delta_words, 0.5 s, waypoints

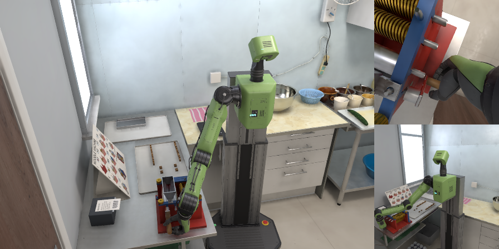R -114 1087 982, -80 58 14, 60 80 7, 36, tips 15 19 124, 23 69 125, 6 70 125, -10 40 62. Base. Camera 1973, -2 49 87, 100 3 0

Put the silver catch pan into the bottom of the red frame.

R right 24 up 17 near 5 tipright 1 close 2t500503500i501502501m500500500r500500503 B500500500
